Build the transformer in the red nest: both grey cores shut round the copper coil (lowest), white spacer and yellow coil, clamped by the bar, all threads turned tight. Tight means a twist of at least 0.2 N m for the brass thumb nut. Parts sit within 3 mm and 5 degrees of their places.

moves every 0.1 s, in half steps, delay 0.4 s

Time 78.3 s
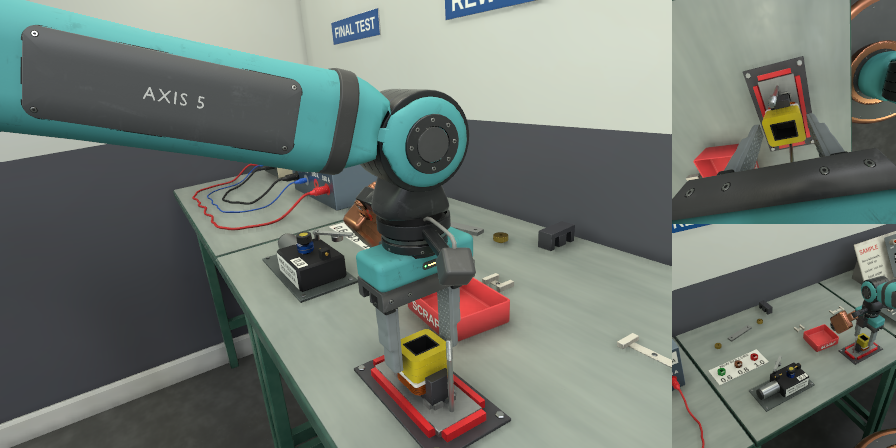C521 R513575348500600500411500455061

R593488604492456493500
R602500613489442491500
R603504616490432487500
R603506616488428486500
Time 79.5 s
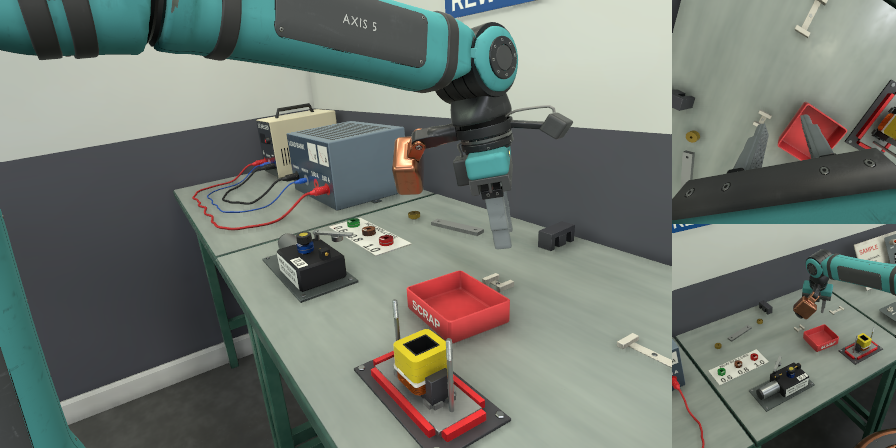C521 R552563391517598494468500405046

R597514607504444487500
R585520596505460489500
R572528581504474493500
R553536558
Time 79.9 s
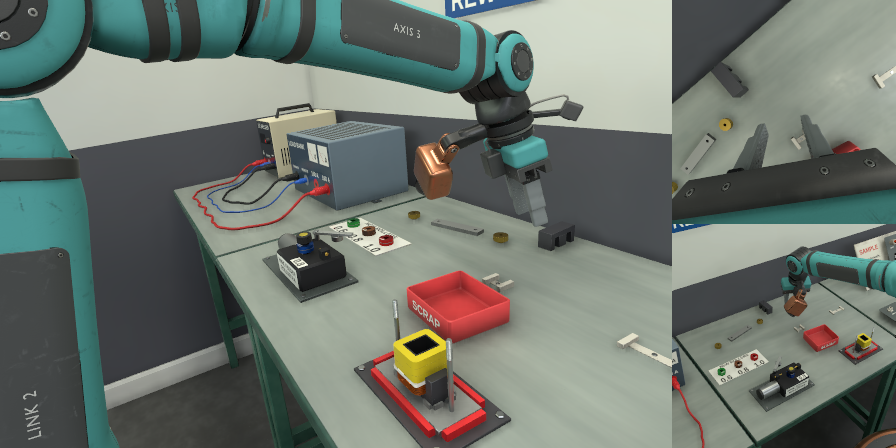C521 R569565411527596503510500401046

R536540540502494497500
R519534521
R507526508
R502514501
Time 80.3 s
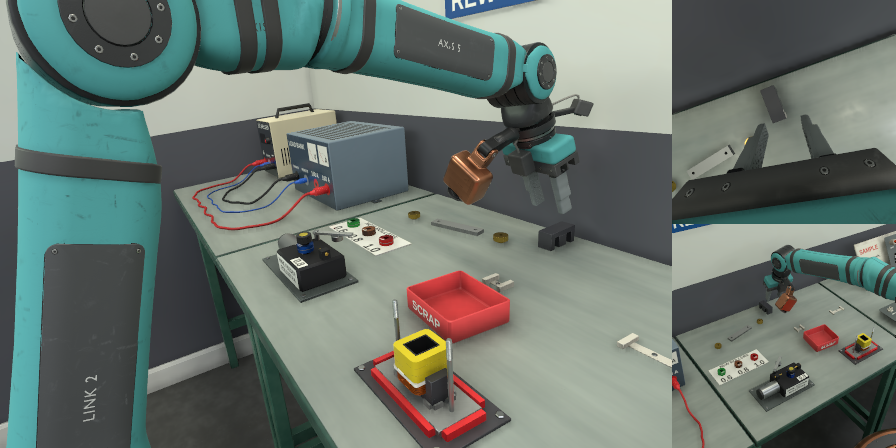C521 R585569428531594512537500407046

hold
hold
hold
R497504500500494500500
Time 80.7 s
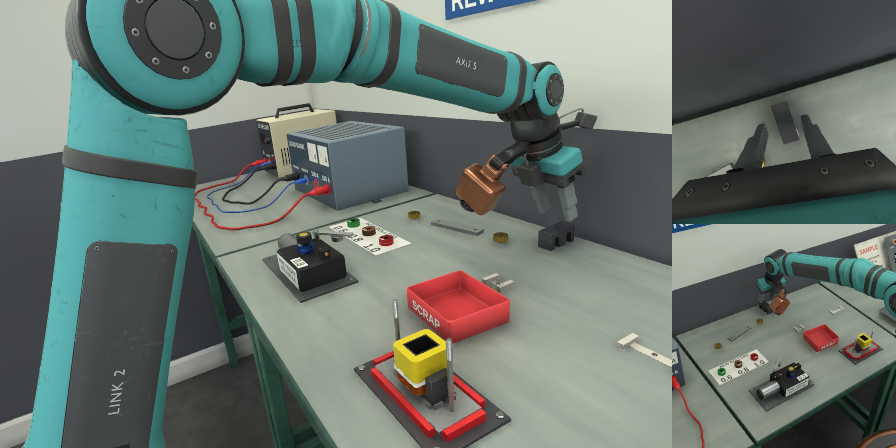C521 R590575434531594513539500408046

R497514500500488500490
R498524499500486500500
R497528497500488500500
R497524497500492500500
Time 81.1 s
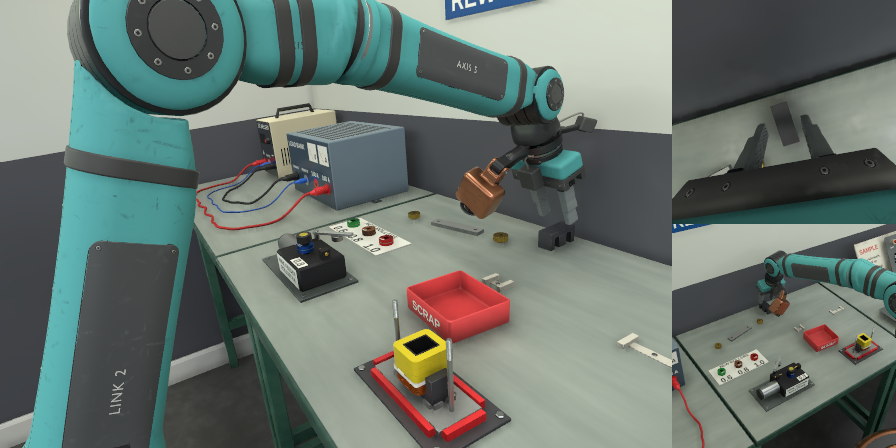C521 R590576434532594514539500408046

R497518500
hold
hold
hold
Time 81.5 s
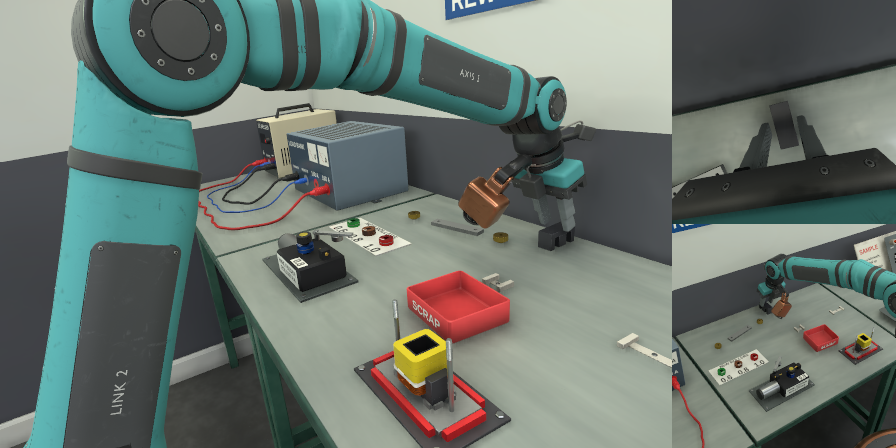C521 R590580433530594516546500411036

R499498499500500500463
hold
hold
hold
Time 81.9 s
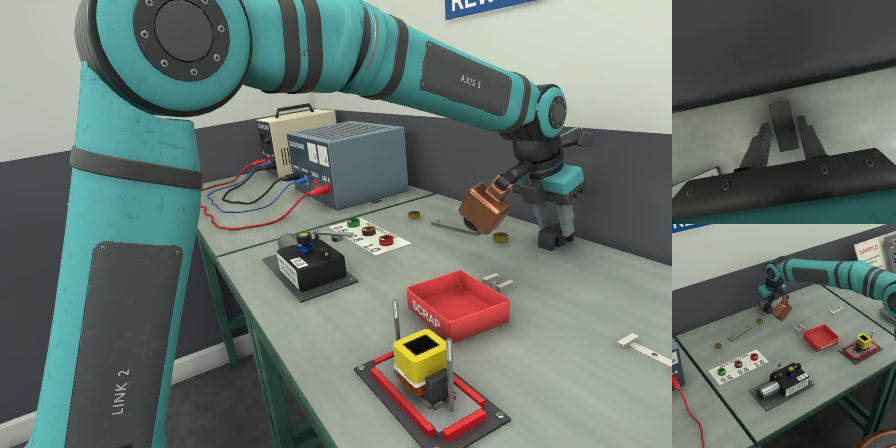C521 R590582434530594516547500412036

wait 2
R499484499
R496466496
R484442482500502500500
R466426464500506500500
R438422434500518500500
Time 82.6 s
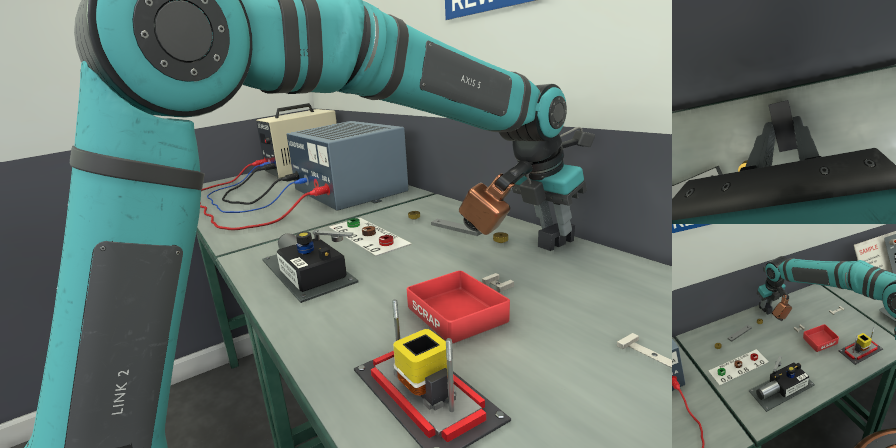C521 R589582434530594516547500412026

R416432408500532500500
R401444391500550500500
R395456383500564500500
R392466383500574500500
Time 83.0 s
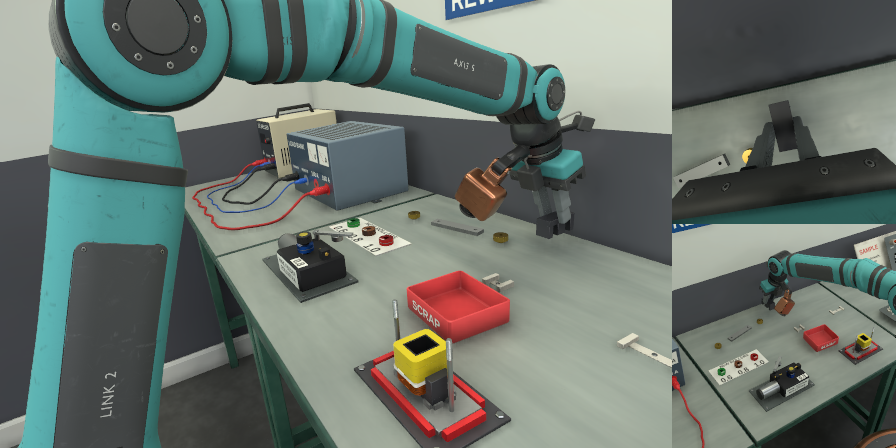C521 R586574430530594515545500411026

R392470382500578500500
R391470381498580499500
R391470379498582500500
R391470380500582502500
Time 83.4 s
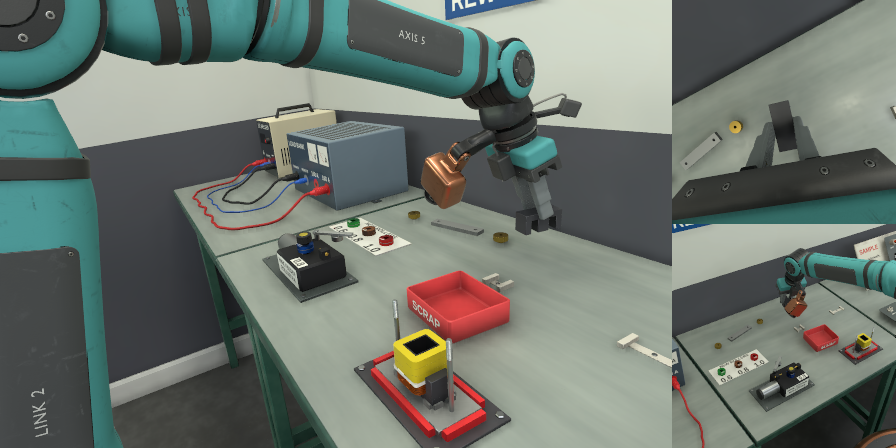C521 R570565412534594507517501401026

R390470380500582502500
R391470379500582500500
R390470380498580500500
R392470382500578500500
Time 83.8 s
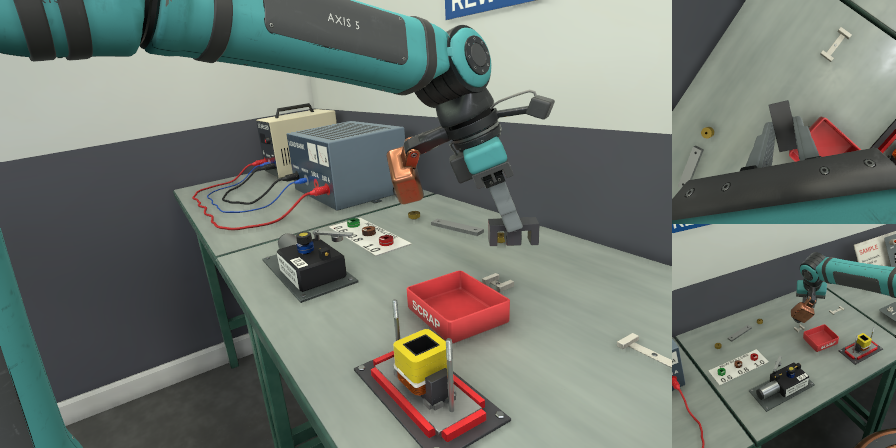C521 R552560392533594490471501404026

R395472382498570501500
R402476389500556500500
R410484401498540501500
R426502421499524501500
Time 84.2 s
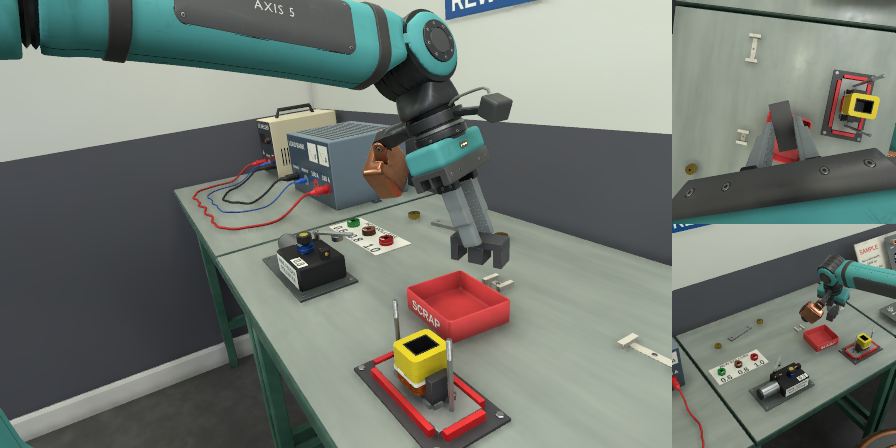C521 R534555372525594477431501428026

R443522441499514501500
R465542464
R484552481
R495546493
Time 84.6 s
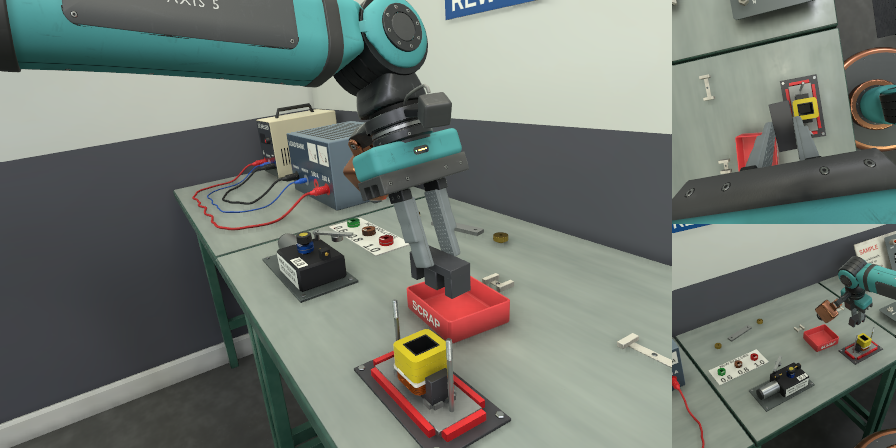C521 R518552354517594470412501453026

R498534499
hold
hold
R498500499
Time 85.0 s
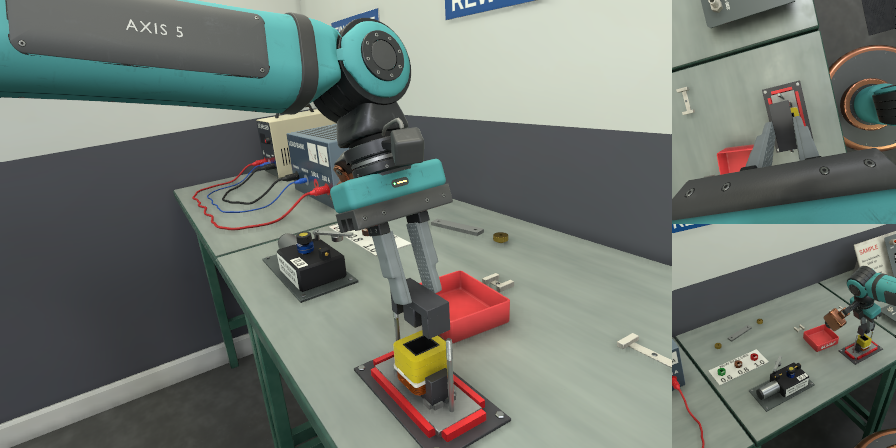C521 R513559348515594469410500457026

R498498499
hold
hold
R498504499500500497500
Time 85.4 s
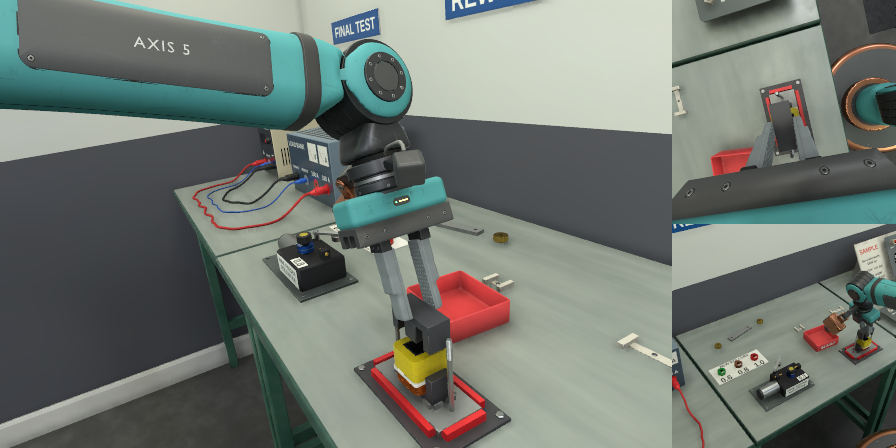C521 R513563348515594469410500457026

R498510499498500496500
R498516499
R499516502497500497500
R497518500
R498522499
R498524499
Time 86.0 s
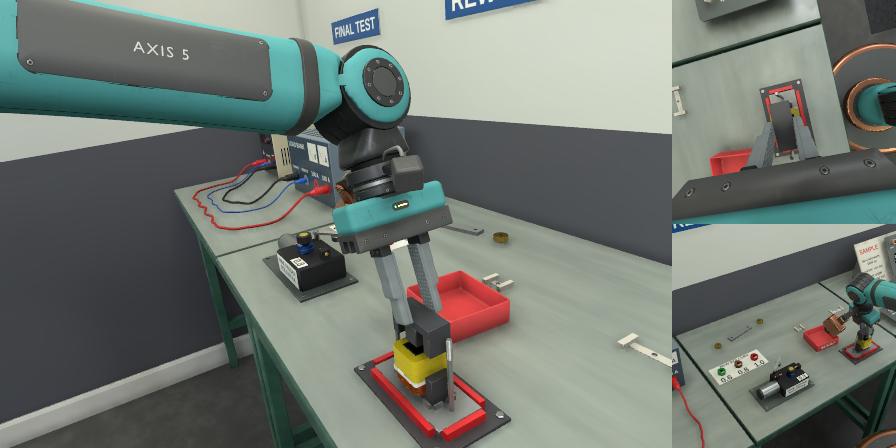C521 R513564348516594469410501456026

R498524499
R498518499
R498512499
R498506499
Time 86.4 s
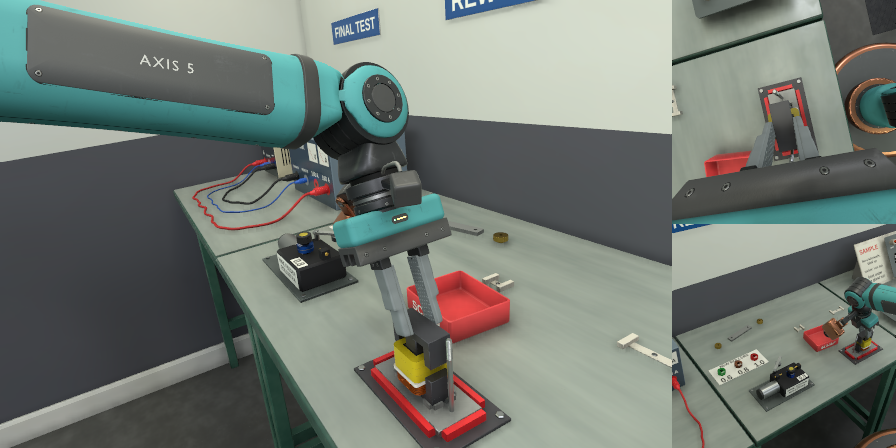C521 R512568348517593468410501457026

hold
hold
R498494499
R498484499
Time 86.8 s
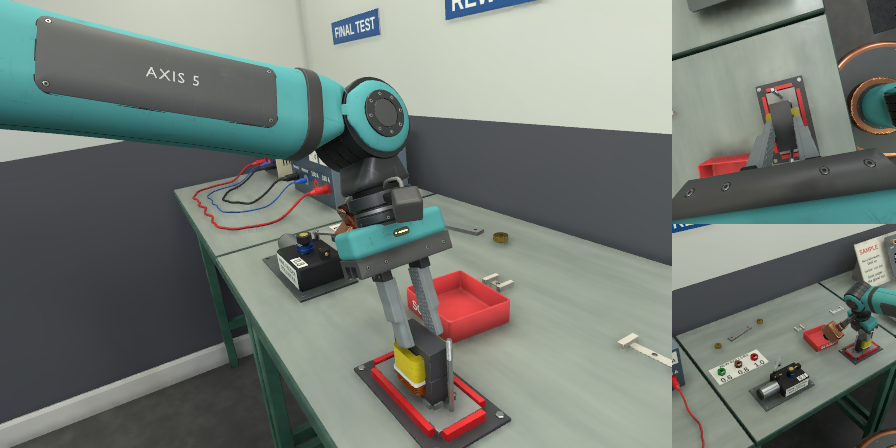C521 R513571348517593468410501456026

R498470499
R498462499
R498464499
R500472500
R498482499
hold
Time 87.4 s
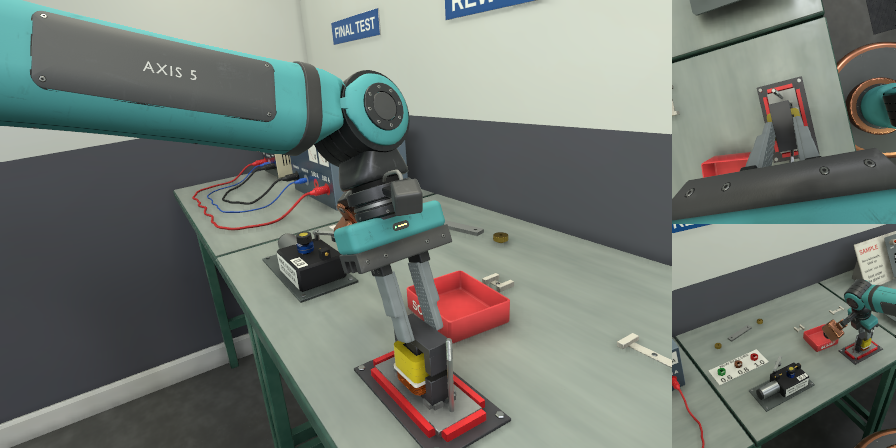C521 R513568348517593468410501456026

hold
hold
R498502499500500503500
R498506499500498506500
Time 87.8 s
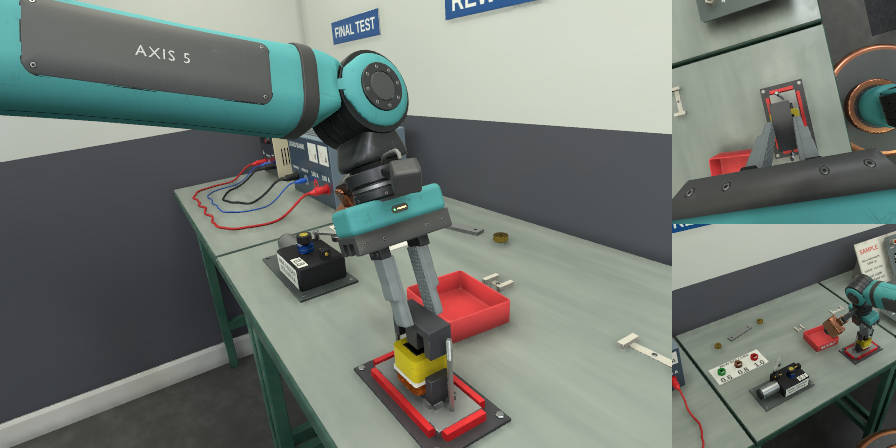C521 R513564348517593468410501456026

R498514499
R498518499
R498522499
R498524499
R498520499
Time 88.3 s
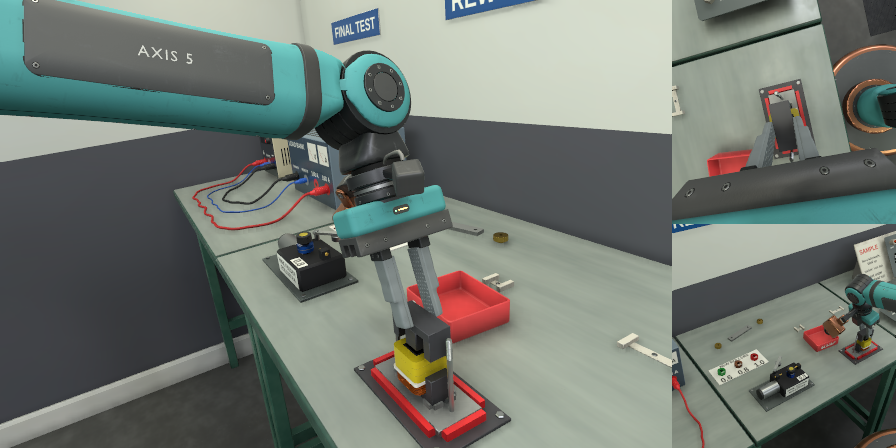C521 R513565348515593468410500456026

R498512499
hold
R498500499
hold
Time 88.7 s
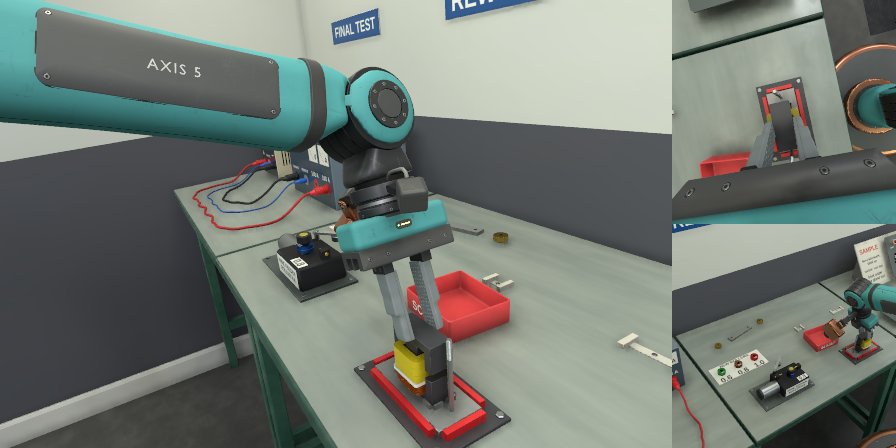C521 R513569348515594468410499456026

hold
R498498499500500500512
hold
hold
hold
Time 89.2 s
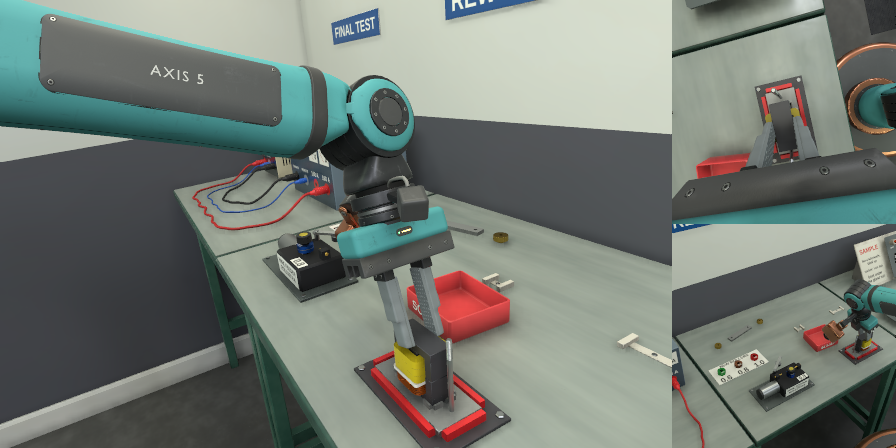C521 R513571348515594468410499456026

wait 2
R497484500
R499466502
R502444513
R509430529503500500505
R520442565
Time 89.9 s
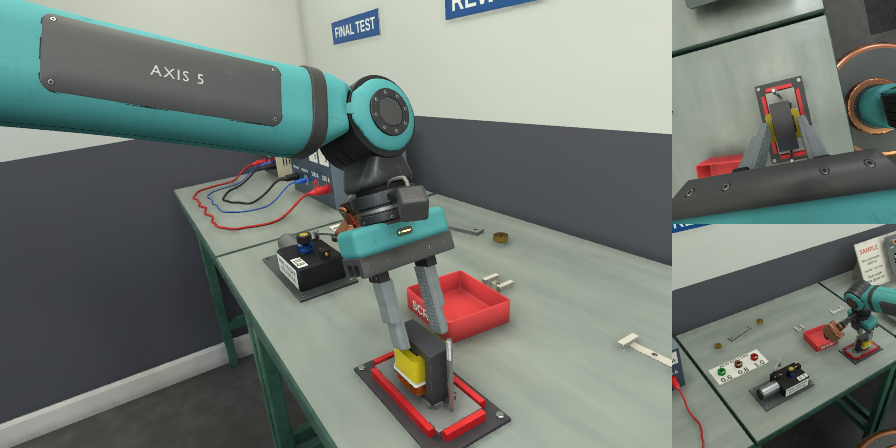C521 R513571348515594468410499456038

R533462600504498501500
R543490631507494504500
R549506646510492506500
R550516654513490506500
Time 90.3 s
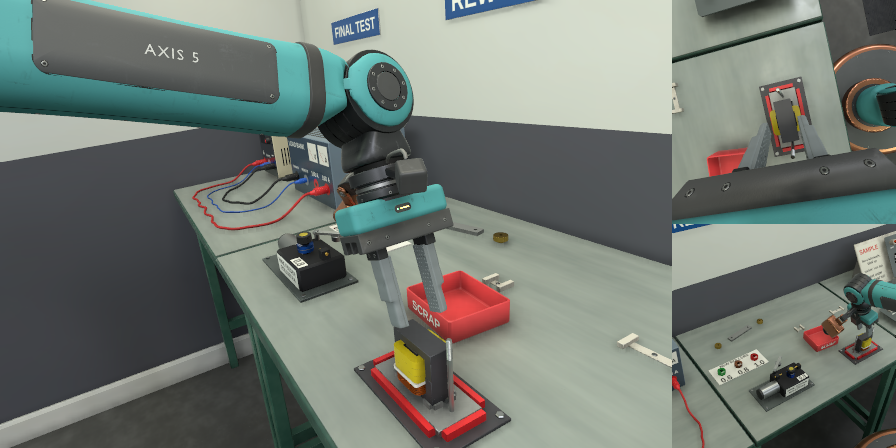C521 R513563350515594468410499456043

R550520654515488507500
R552520655516488509500
R551520655516488509500
R551520655516488509500
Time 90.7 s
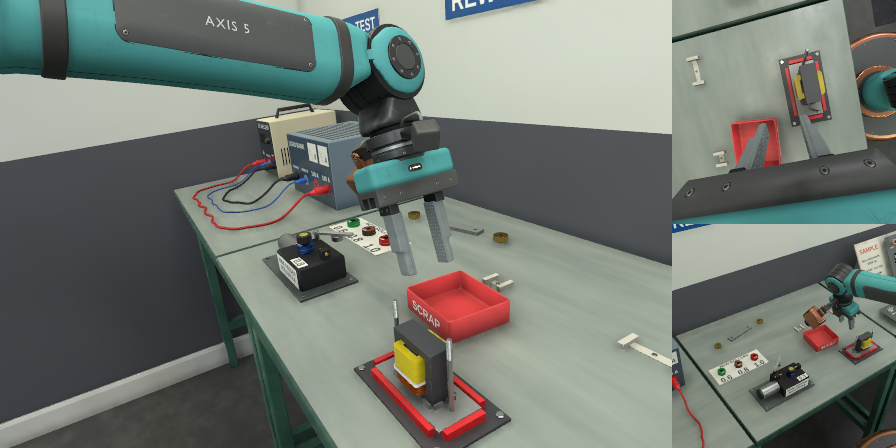C521 R520559369514595472411499454043

R550520656516488509500
R551520655516488509500
R551520655516488509500
R552520655516488509500
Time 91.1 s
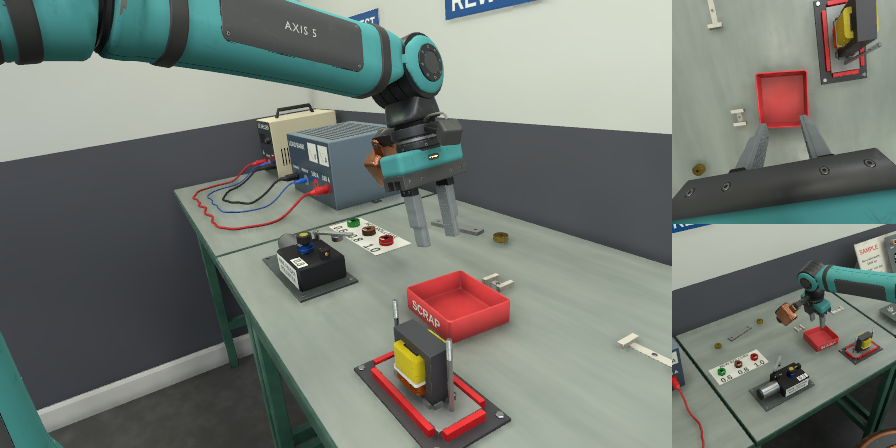C521 R529563395511597480415499448043

R552522655516488509500
R552524652513490509500
R550526645512492508500
R544532630509494505500
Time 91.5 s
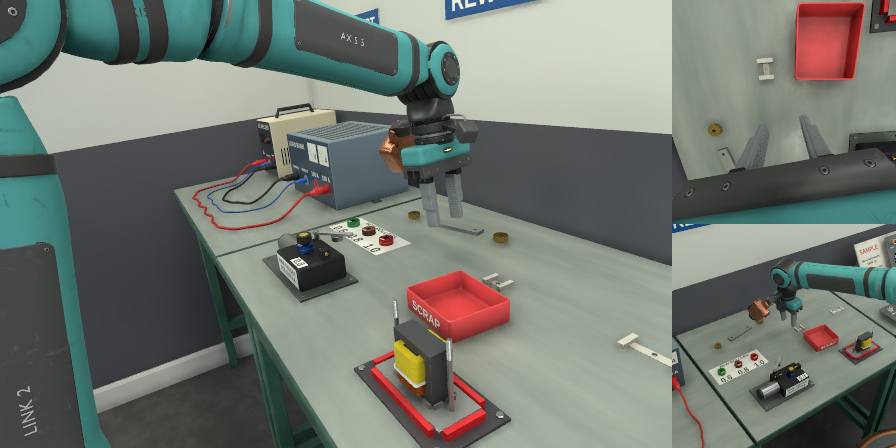C521 R537566422506599489419499442043

R536538612
R527544583504496501500
R520546556
R511540530
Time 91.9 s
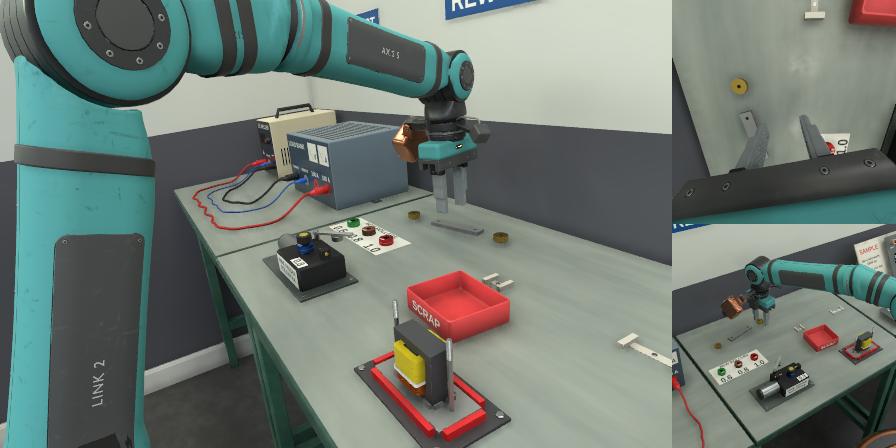C521 R546571447501600497422499437043

R505530512
R500516503
hold
hold
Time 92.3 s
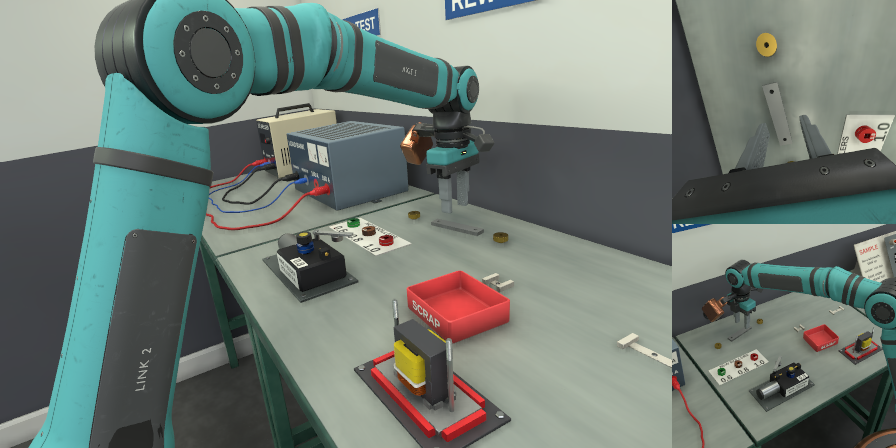C521 R551578464500600499424500435043

hold
R500506497
R500516497500500500489
R500526497
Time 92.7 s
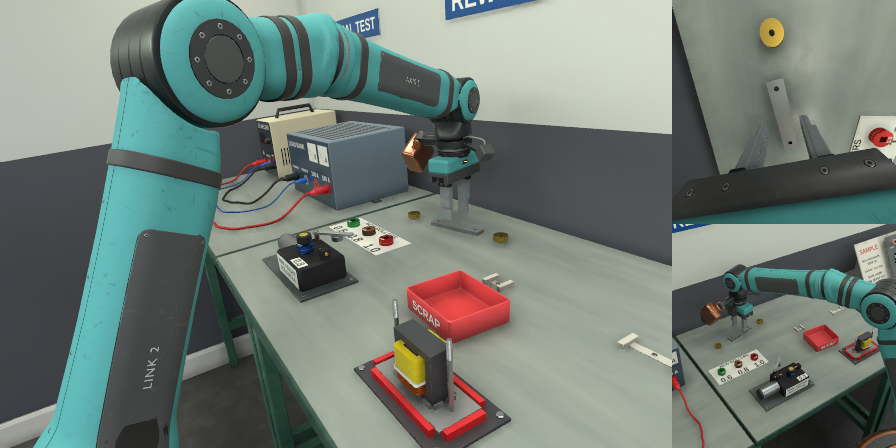C521 R552582465500600500424500435043

R500530497
R501526498
R498518499
R498510499
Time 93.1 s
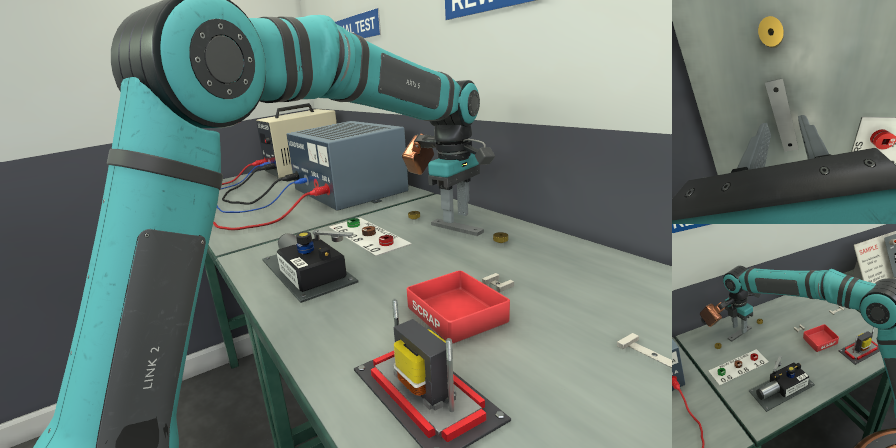C521 R552584465500600500424500435033

hold
hold
R500496497500500500467
hold
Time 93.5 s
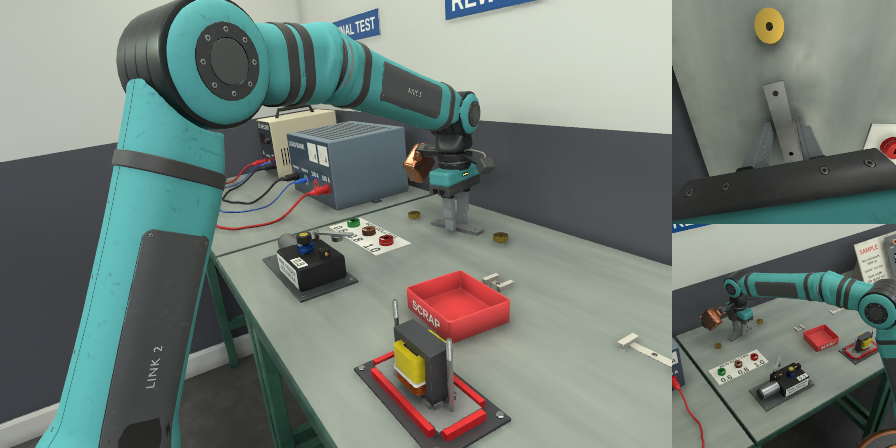C521 R552588465500600500424500435032

hold
hold
R500498500
hold
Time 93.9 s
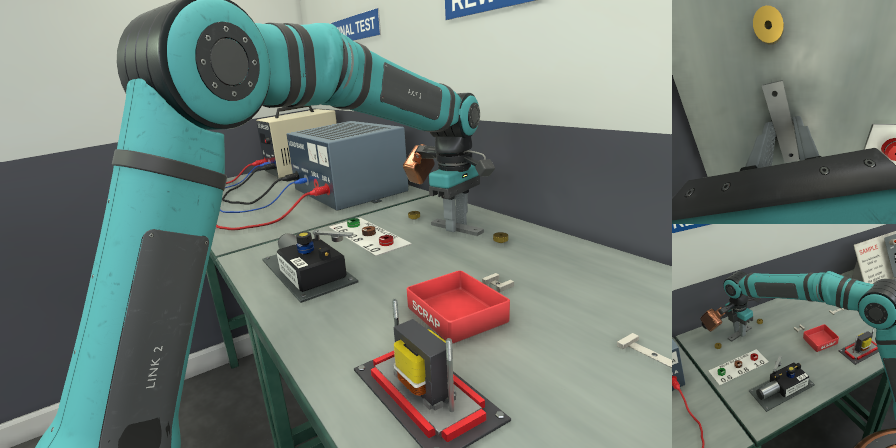C521 R552589465500600500424500435023

hold
R498482499
R497466495
R493444478
R484430454502502501500
R472428418
R461436386500504500500
